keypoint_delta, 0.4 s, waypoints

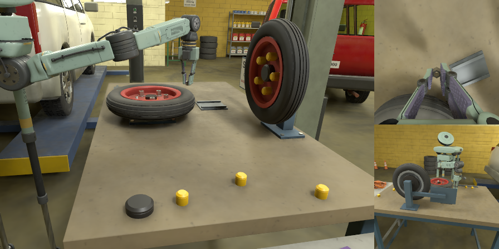R 11 256 1245, -1 100 0, 96 0 -27, 16. Base. Camera 357, 1 35 93, 100 -3 0

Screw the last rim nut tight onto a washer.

R464452451505500484496500515 B500500500
